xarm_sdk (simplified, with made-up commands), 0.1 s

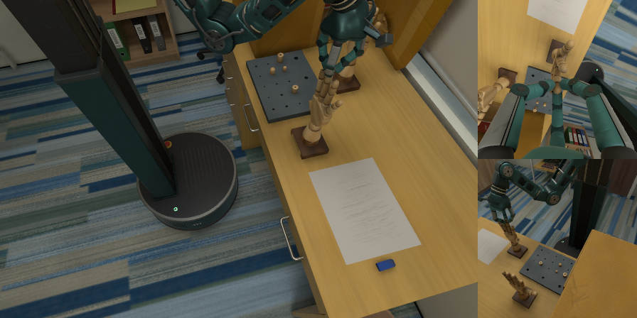R 474 -255 1059, 0 -4 -100, -99 16 -1, 10, tips 0 -14 152, 11 7 153, -12 7 153. Base. Camera 163 -687 1512, 8 48 -87, 97 -23 -3
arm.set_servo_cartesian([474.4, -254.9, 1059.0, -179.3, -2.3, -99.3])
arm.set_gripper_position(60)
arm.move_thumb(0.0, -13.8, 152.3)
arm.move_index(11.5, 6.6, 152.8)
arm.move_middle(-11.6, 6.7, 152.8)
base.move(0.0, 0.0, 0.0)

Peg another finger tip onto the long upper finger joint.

arm.set_servo_cartesian([474.7, -255.1, 1059.2, -179.3, -2.3, -99.3])
arm.set_gripper_position(78)
arm.move_thumb(0.0, -15.8, 152.3)
arm.move_index(13.2, 7.8, 152.4)
arm.move_middle(-13.4, 7.9, 152.4)
